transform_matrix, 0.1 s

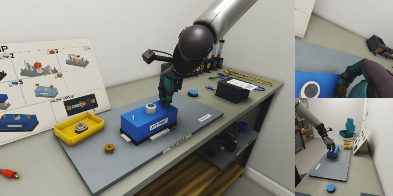R 518 156 97, 0 0 -100, 97 -25 0, 19, tips 16 30 125, 24 63 126, 7 65 126, -10 42 61, -21 40 55. Camera 72 455 369, 80 -41 -45, -43 -90 5
matrix: 0.253 0.968 0.001 0.518 0.968 -0.253 -0.001 0.156 0.000 0.001 -1.000 0.097; gripper: 0.019; thumb: 0.016 0.030 0.125; index: 0.024 0.063 0.126; middle: 0.007 0.065 0.126; ring: -0.010 0.042 0.061; little: -0.021 0.040 0.055

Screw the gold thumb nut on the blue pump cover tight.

matrix: 0.116 0.993 0.000 0.518 0.993 -0.116 -0.001 0.154 -0.001 0.001 -1.000 0.099; gripper: 0.026; thumb: 0.015 0.026 0.125; index: 0.024 0.067 0.125; middle: 0.007 0.069 0.126
